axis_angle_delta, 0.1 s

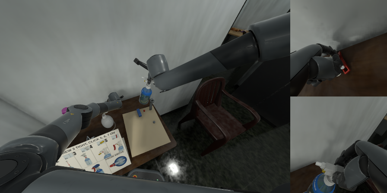R 582 22 431, 14 31 -94, 90 -43 -1, 12, tips 15 34 123, 25 60 125, 6 63 125, -13 54 121. L 606 391 33, -27 4 -96, -47 -88 9, 0, tips 35 -78 94, 29 -110 120, 6 -40 65, -13 -38 60. Base. Head 6 49. Camera 129 8 804, 66 7 -75, 10 -100 0

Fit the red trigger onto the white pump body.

right position: -0.1 0.0 0.1; rotation: 0.91 -0.41 0.05 0.1; gripper: 0.0; thumb: 0.6 2.9 -1.3; index: -0.1 -1.8 -0.7; middle: 0.0 -1.1 -0.4; ring: 0.0 -0.1 0.0
left position: -0.2 -0.3 -0.4; rotation: 0.36 -0.91 -0.19 0.2; thumb: 0.1 0.0 0.1; index: 0.0 0.1 0.0; middle: 0.0 -0.1 0.1; ring: 0.0 0.0 0.0
base: 0.0 0.0 0.0
head: 0.1 -0.1
